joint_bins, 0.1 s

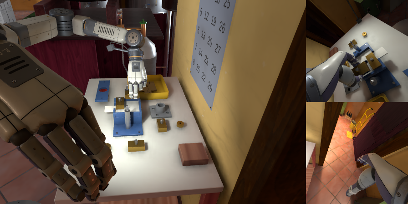R joints 97 13 -57 79 55 -106 52, 624 -35 398, 0 0 -100, 100 0 0, 96, tips 15 -12 123, 21 106 124, 4 106 125, -13 107 122, -28 104 102. L joints 66 92 -74 85 119 -73 -74, 417 547 110, -7 13 -99, -47 87 15, 30, tips 15 -25 124, 23 -69 126, 7 -69 125, -10 -43 56, -22 -42 51. Torso joints 638. Base. Camera 785 -161 598, -30 77 -56, 92 38 3

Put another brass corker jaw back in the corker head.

128 128 128 128 128 128 128 255 128 128 128 128 128 128 128 128 128 128 128 128 128 128 128 128 125 128 125 128 125 128 40 128 128 128 128 128 128 128 128 128 128 128 128 128 128 128 128 128 128 128
